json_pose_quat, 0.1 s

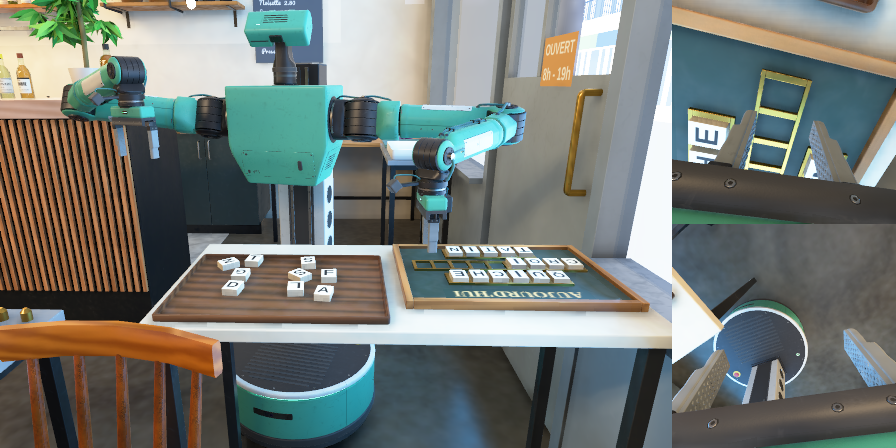R 387 -299 255, 0 0 -100, -18 -98 0, 110. L 401 482 70, 0 2 -100, -96 -27 -1, 51. Base. Camera 1423 529 429, -92 -25 -30, -26 97 -1
{"right": {"position": [0.387, -0.299, 0.255], "rotation": [0.001, -0.996, 0.093, 0.000], "gripper": 0.110}, "left": {"position": [0.401, 0.482, 0.070], "rotation": [0.007, -0.797, 0.604, 0.003], "gripper": 0.051}, "base": [0.000, 0.000, 0.000]}

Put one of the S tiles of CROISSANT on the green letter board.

{"right": {"rotation": [0.001, -0.996, 0.092, 0.000]}, "left": {"position": [0.412, 0.427, 0.070], "rotation": [0.006, -0.802, 0.597, -0.002]}}
